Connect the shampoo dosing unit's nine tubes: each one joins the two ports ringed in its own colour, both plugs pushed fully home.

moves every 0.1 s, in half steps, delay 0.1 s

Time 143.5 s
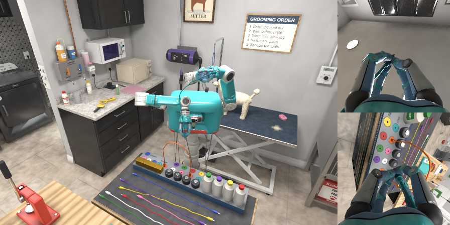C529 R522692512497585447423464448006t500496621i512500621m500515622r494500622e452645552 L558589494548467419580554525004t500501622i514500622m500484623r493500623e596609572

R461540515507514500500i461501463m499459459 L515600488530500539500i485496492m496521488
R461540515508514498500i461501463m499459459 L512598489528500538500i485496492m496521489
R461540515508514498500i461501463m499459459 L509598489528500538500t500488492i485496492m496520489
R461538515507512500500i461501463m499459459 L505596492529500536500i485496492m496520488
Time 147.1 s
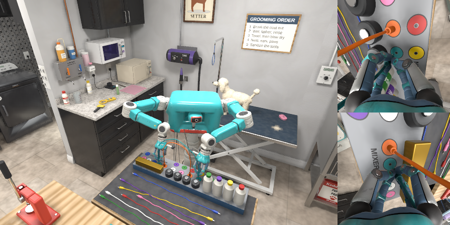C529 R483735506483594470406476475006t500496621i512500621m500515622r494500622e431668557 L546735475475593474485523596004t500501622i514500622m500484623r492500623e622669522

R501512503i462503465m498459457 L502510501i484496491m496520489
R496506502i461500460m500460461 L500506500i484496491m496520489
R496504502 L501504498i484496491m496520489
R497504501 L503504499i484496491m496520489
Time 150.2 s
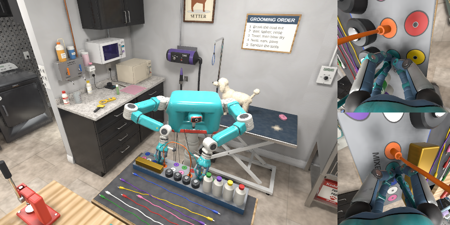C529 R483738507481593470407473475006t500497620i512500621m500516622r494500622e432670556 L546741474473593475485522596003t500500622i514500621m500484622r492500623e622673521

Li485497492m497520489
R497512501 Li485497492m497520489
Li485497492m497520489
Li485497492m497520489
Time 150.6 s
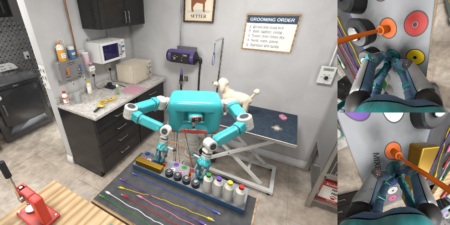C529 R483738507480593469407472476006t500497620i512500621m500516622r494500622e432670556 L547741474473593475485522596003t500500622i514500621m500484622r492500623e622673521

Li485497492m497520489
Li485497492m497520489
Li485497492m497520489
Li485497492m497520489
R498508499 Li485497492m497520489
R498502499e503492499 Li485497492m497520489
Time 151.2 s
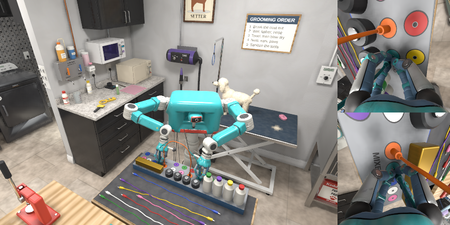C529 R483738507480593469407472476006t500497620i512500621m500516622r494500622e432670556 L547741474473593475485522596003t500500622i514500621m500484622r492500623e622673521

R497494501e502490501 Li485497492m497520489
R497486501 Li485497492m497520489
R500480500 Li485497492m497520489
R502476501 Li485497492m497520489
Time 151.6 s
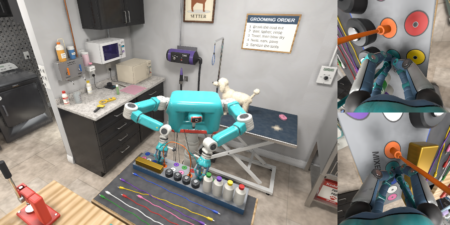C529 R483737507480593470407473475006t500497620i512500621m500516622r494500622e432668556 L546741474473593475485522596003t500500622i514500621m500484622r492500623e622673521

R500478500 Li485497492m497520489
R500484500 Li485497492m497520489
R500490500 Li485497492m497520489
Li485497492m497520489
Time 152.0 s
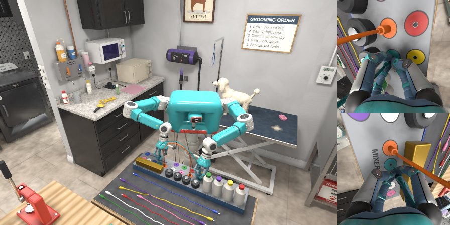C529 R483733507481593470407473475006t500497620i512500621m500516622r494500622e432666557 L546741474473593475485522596003t500500622i514500621m500484622r492500623e622673521

Li485497492m497520489
Li485497492m497520489
Li485497493m497520489
Li485497493m497520489
Li485497492m497520489
R499500497 Li485497492m497520489
Li485497492m497520489
Li485497492m497520489
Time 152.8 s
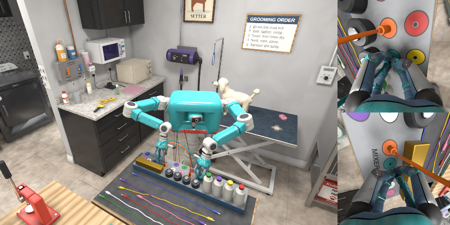C529 R483733506480593470407473476006t500497620i512500621m500516622r494500622e432667557 L546741474473593475485522596003t500500622i514500621m500484622r492500623e622673521

Li485497492m497520489
Li485497492m497520489
Li485497492m497520489
Li485497492m497520489
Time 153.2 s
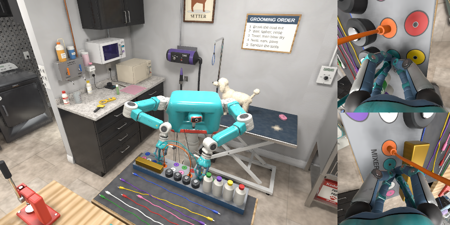C529 R483733506481593470407473475006t500497620i512500621m500516622r494500622e432667556 L546741474473593475485522596003t500500622i514500621m500484622r492500623e622673521

Li485497492m497520489
R500506500507500497500 Li485497492m497520489
R502514501514500493500 Li485497492m497520489
R502516501514500493500 Li485497492m497520489
